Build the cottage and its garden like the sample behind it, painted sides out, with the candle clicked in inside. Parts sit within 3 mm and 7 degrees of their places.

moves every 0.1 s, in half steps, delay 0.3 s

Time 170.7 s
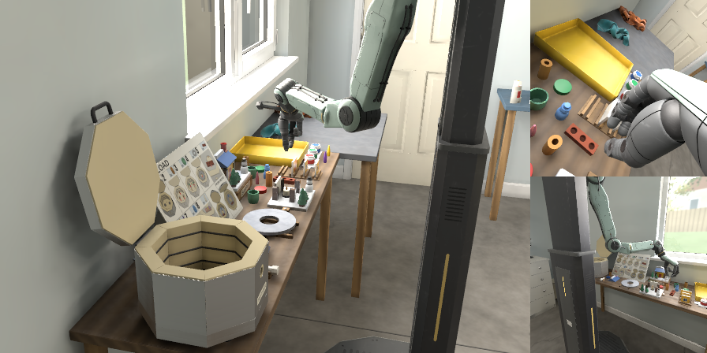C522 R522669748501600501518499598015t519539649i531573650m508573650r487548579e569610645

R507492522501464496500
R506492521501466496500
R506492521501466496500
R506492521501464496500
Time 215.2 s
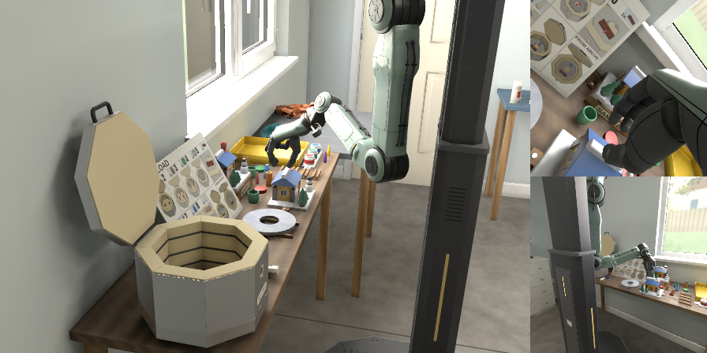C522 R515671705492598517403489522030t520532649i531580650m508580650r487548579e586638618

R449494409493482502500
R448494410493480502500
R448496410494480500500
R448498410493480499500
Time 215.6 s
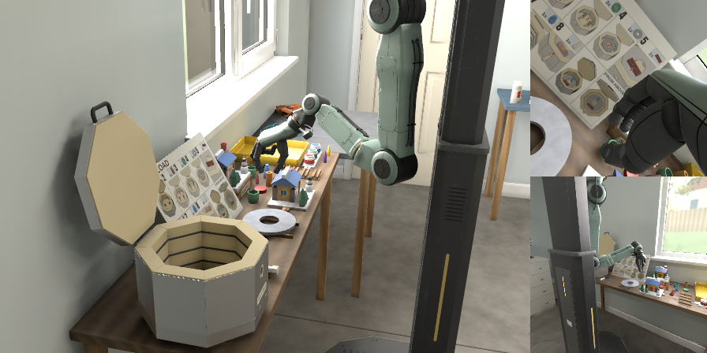C522 R504669685492599513401490510030t520532649i531580650m508580650r487548579e591637614

R446498409493480499500
R446498409493478499500
R448498410493478499500
R446498412493480499500
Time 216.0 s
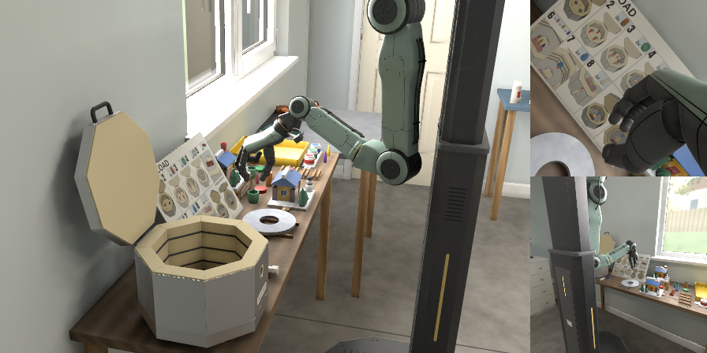C522 R493668664491599508400491496030t520532649i531580650m508580650r487548579e593637616

R445498411493480499500
R445498411493480499500
R445500411493480499500
R445502411493480499500
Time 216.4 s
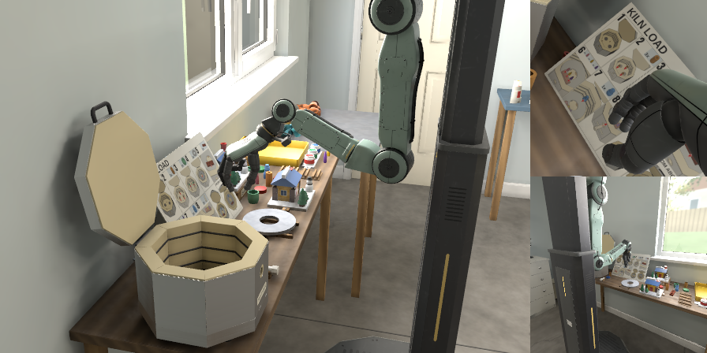C522 R481667644492600503402493481030t520532649i531580650m508580650r487548579e590638621

R443502409493482499500
R443502409494484498500
R445502411496484499500
R448506416496484499500
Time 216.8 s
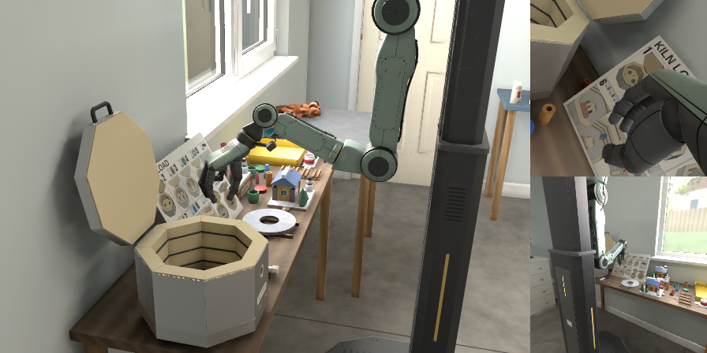C522 R469667624494600498406493467030t520532649i531580650m508580650r487548579e580638624

R452508424496486499500
R462508443496492499500
R475510465497496500500
R487506484
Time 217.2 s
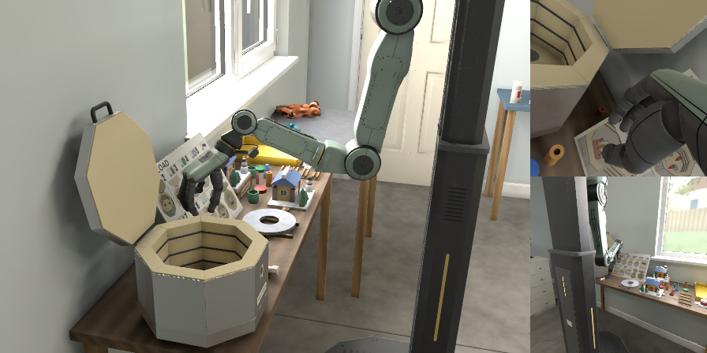C522 R458668604497600495411494455030t520532649i531580650m508580650r487548579e567637624

R495502496499498502500
hold
hold
R488514490503506500500
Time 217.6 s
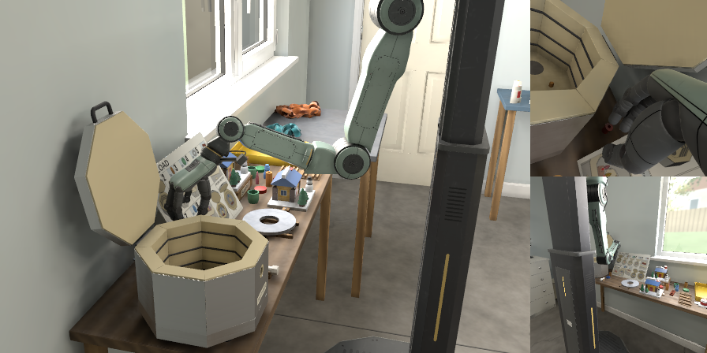C522 R452670595498600493413495452030t520532649i531580650m508580650r487548579e561636623

R477532478507512501500
R464550469511518499500
R452560464513522498500
R444562467514526496500
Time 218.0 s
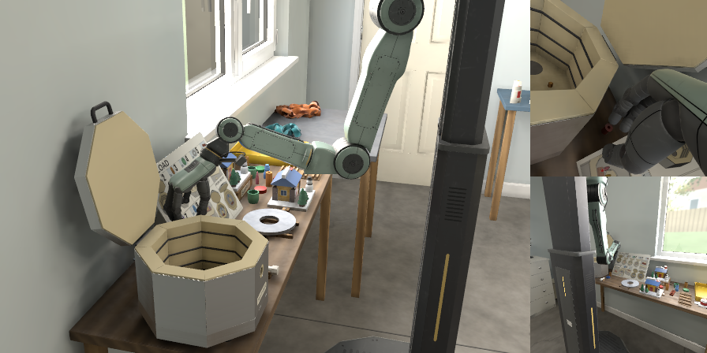C522 R451671595497600493412495453030t520532649i531580650m508580650r487548579e560635622

R441560476515528495500
R442556487514528493500
R447552497511530493500
R458546503509528492500
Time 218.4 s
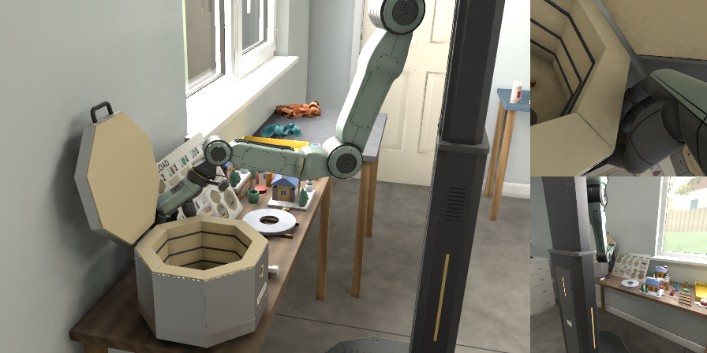C522 R441684588500600503406501467030t520532649i531580650m508580650r487548579e552633618

R469540505508522494500
R481534507507518495500
R489530507504514495500
R495524506503512497500
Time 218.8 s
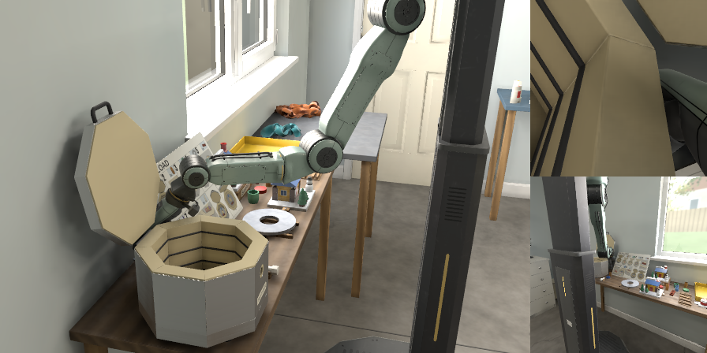C522 R431696587509599511401510488030t520532649i531580650m508580650r487548579e537626611

R498520506503510497500
R500512503503506497500
hold
hold
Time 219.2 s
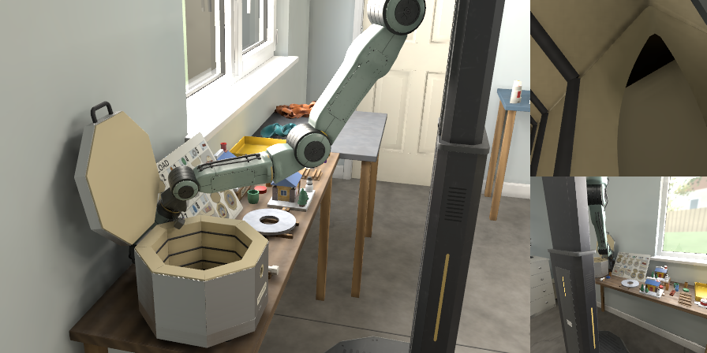C522 R428703589514598513401514501030t520532649i531580650m508580650r487548579e530622609

Rt500501500i500498500m500499500
Rt500505500i500494500m500495500
hold
Rt500504500i500494500m500495500
Rt500504500i500494500m500495500
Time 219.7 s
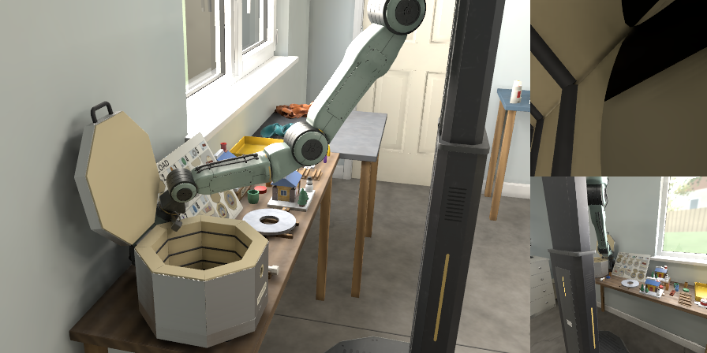C522 R428704589516598513401516503030t520532649i531580650m508580650r487548579e529621608

Rt500504500i500494500m500495500
Rt500499500i500498499m500495500
Rm500495500
Rt500504499i499496499m500499499
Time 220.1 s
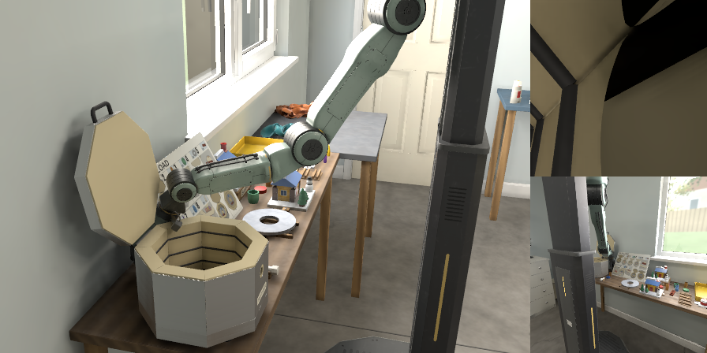C522 R428704589516598513401516503018t520536649i531573650m508574650r487548579e529621608

Rt501510498i499494499m500499499r500500498
Rt501515496i499492498m500498498r500500496
Rt501515496m500496498
R503502500i498492498m500495498r500500496
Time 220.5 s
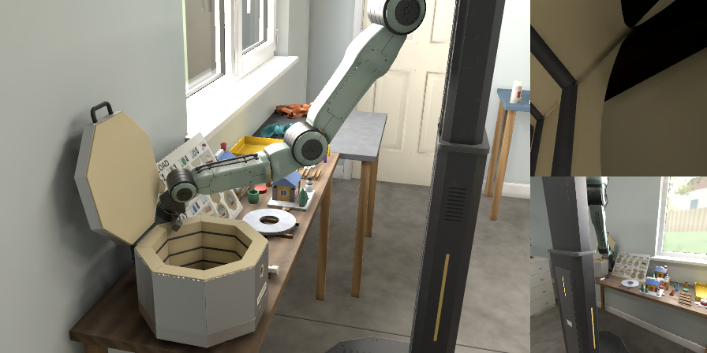C522 R428704589516598513401516503016t520535649i531571650m508569650r487548579e529621608

R507492498502496501500t501512497r500500497
R514480496500490500500r500500497
R526460494496480499500r500501497
R539444491494472498500
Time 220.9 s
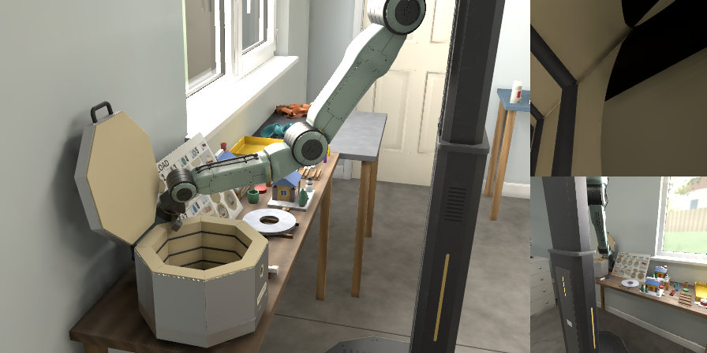C522 R428704589516598513401516503012t519539648i532570650m508570650r487548575e529621608

R549434495493468496500r500501497
R556432503493468496500
R559440514494474498500r500501497
R562450526497482500500
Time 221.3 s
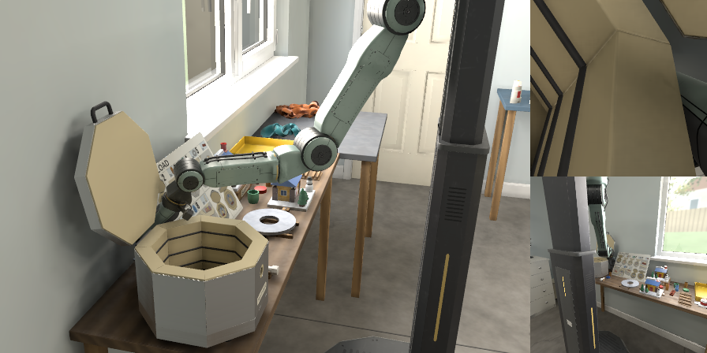C522 R433696587515598513402516489012t519539648i531570651m508570650r487549572e537626611

R563460546500490500500
R563468565501496498500r500501499
R560476580501500498500
R559482590501504498500
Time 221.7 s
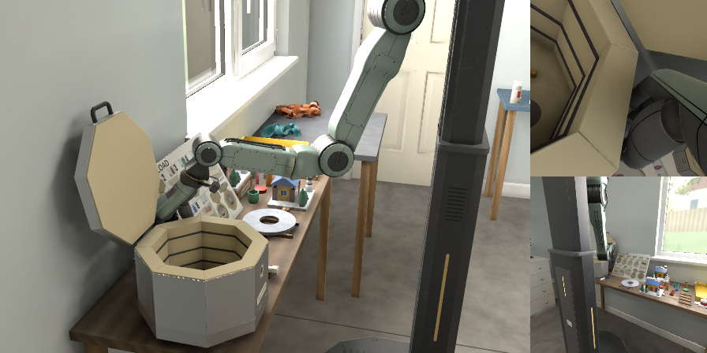C522 R446682590512599511406515469012t519539648i531570651m508570650r487550568e549632616

R558486595501506498500
R554488597503508500500
R553488598504508498500
R553490598503508497500
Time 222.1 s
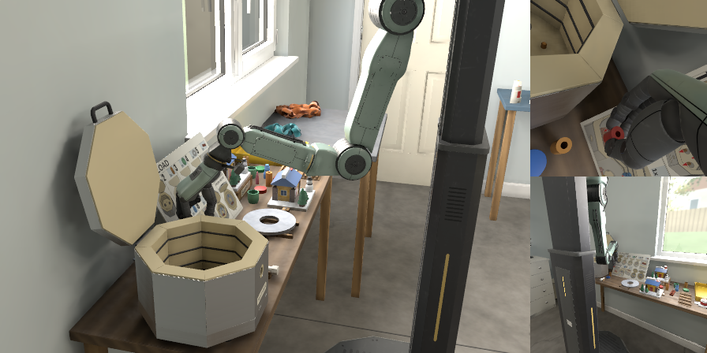C522 R459676607511599512406514469012t519539648i531570651m508570650r487551567e563636622

R553490598501508498500
R553490598503508500500
R551490597504508498500
R553490598503510497500
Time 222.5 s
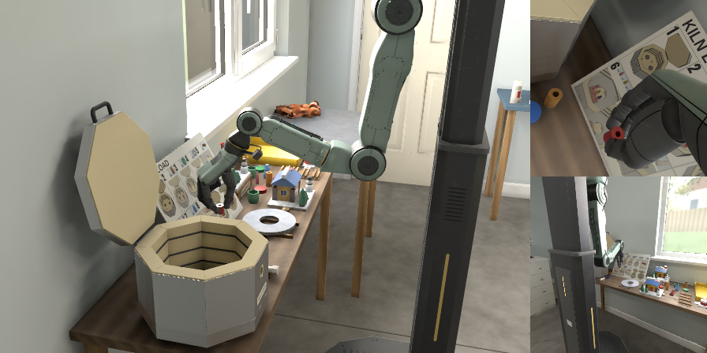C522 R471674627512599512404514474012t519539648i531570651m508570650r487551567e574638625

R553490598503510497500
R552490600503508500500
R552490600503508500500
R553490598504510498500
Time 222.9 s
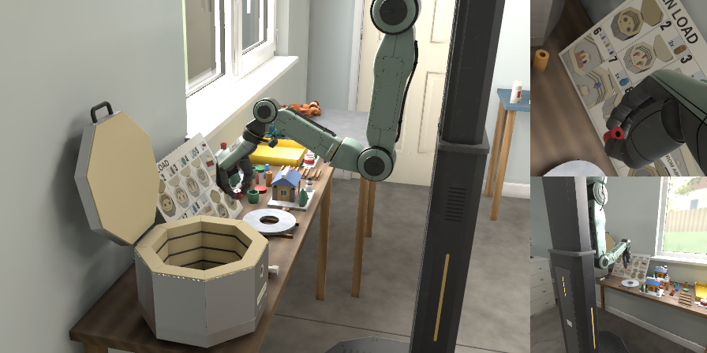C522 R483671649512598512403515480012t519539648i531570651m508570650r487551567e580638625

R551490597503510497500
R550490598503508497500
R552490600503508497500
R553490601503508500500
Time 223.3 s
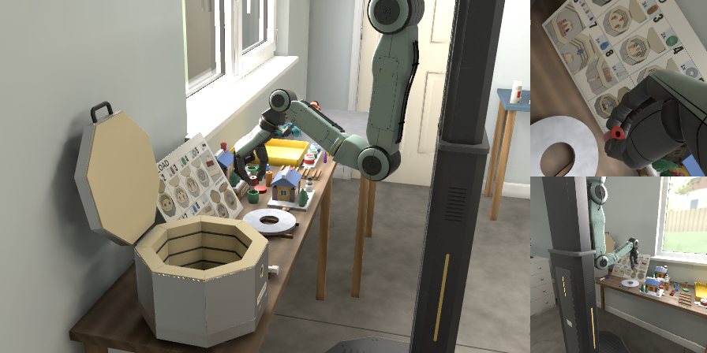C522 R495669670513598512402514487012t519539648i531570651m508570650r487551567e581638625

R554490599503508500500
R553492598503510497500
R550496598503510497500
R550500598501508498500
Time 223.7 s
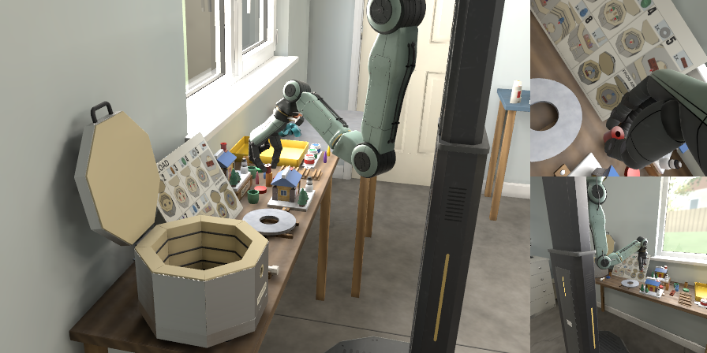C522 R506667691514598512401514493012t519539648i531570651m508570650r487551567e578638630

R550510593503508500500
R545522583504508498500
R530530554
R513532525501502498500
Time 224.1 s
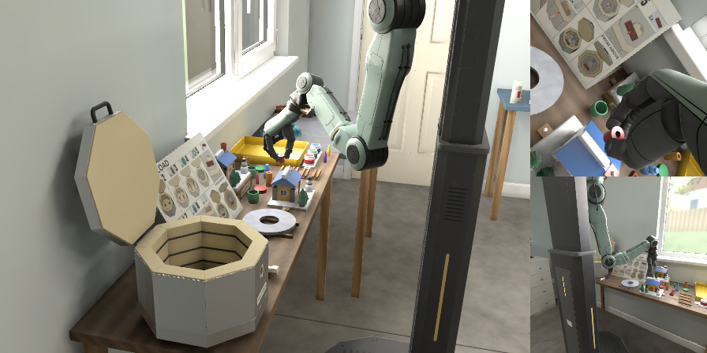C522 R517666713515598512401515499012t519539648i531570651m508570650r487551567e575636640

R503522508
hold
hold
hold
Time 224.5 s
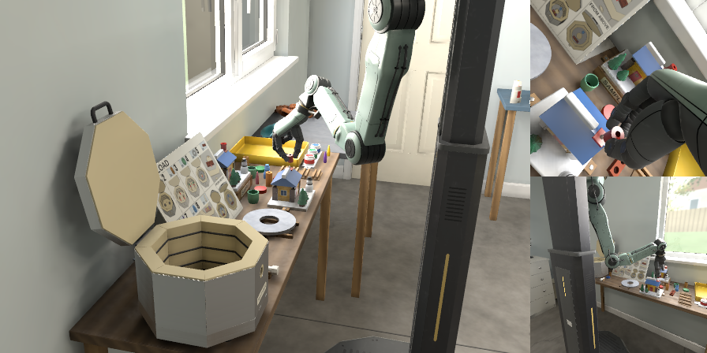C522 R524672725516598512401515503012t519539648i531570651m508570650r487551567e575635646

R500502500498500506500
R500504500492500512500
R502506501490500515500
R502506501491500516500
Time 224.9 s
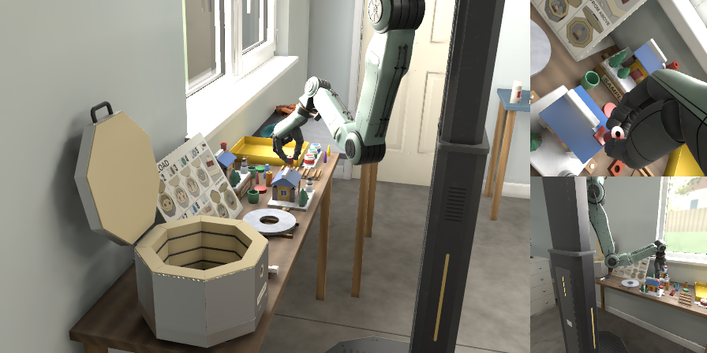C522 R524673726515598512401515503012t519539648i531570651m508570650r487551567e575635646

R500508500494500510500
R500512500
R500514500499500502500
R498516499
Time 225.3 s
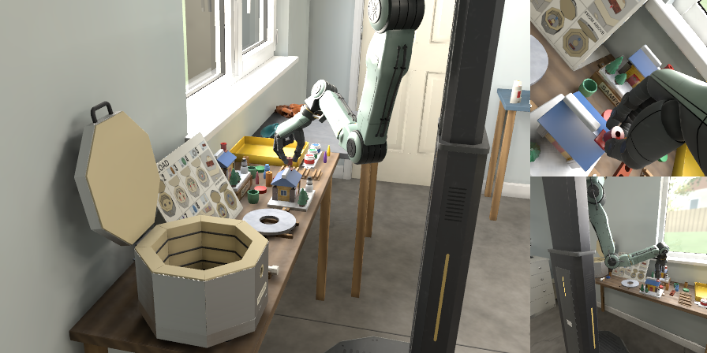C522 R524674725504600506400504502012t519539648i531570651m508570650r487551567e576635646

hold
hold
Rt501509498
hold
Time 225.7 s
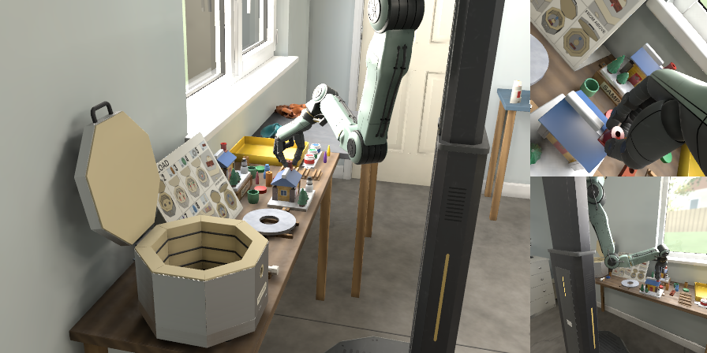C522 R524677725503600505400503502012t519539648i531570651m508570650r487551567e577635646

Rt501507498i499495498m500496498
Rt500503499i500499499m500499499
Rt500501500i500501500m500501500
Rt500500499i500501500
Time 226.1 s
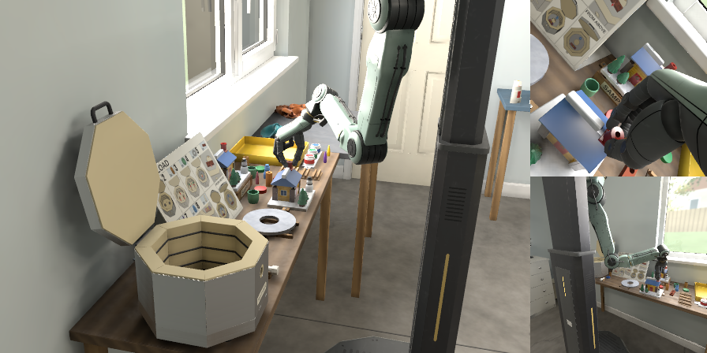C522 R524677725503600505400503502012t519539649i531570651m508570649r487551567e577635646

Ri500501500m500501500
Rt500499500i500501500m500502500
Rt500497500i499503500m500504500
Rt500493500i499509499m500509500r500499503
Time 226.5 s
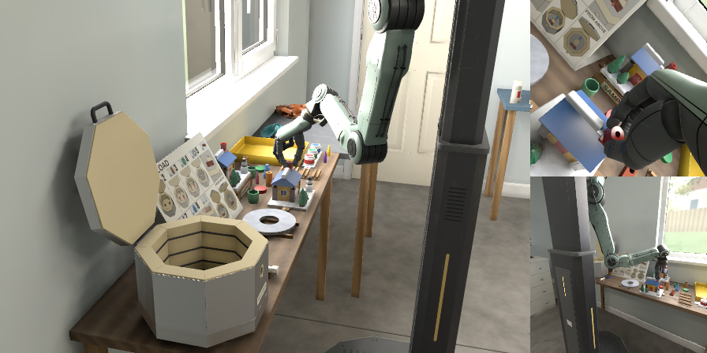C522 R524677725503600505400503502015t520538648i531572651m508571650r487551567e577635646

Rt500490500i499512499m500511500r500498507
Rt500490500i500511499m500510500r500497508
Rr500498508
Rt500498500r500499505
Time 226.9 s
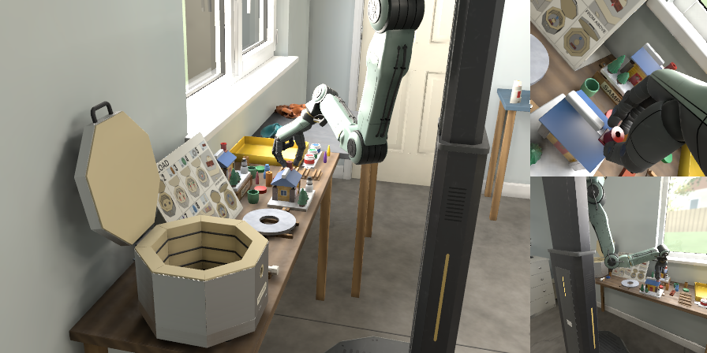C522 R524677725503600505400503502025t519533648i530577650m508578650r487551569e577635646

R500498500r500500504
R500486500
R500468500
R500454500
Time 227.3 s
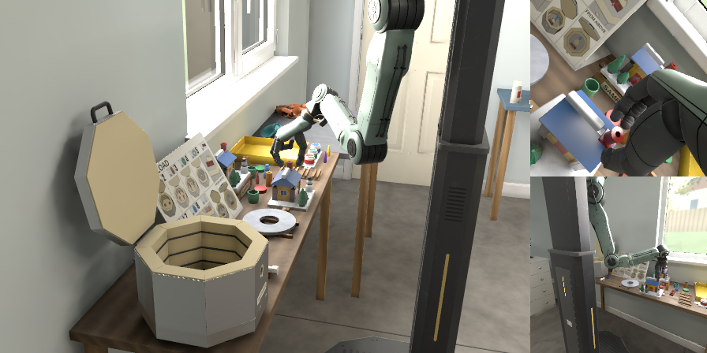C522 R524677725503600505400503502041t519526648i530586649m508585650r487548578e577635646

R500444500
R500434500
R500428500
R500426500
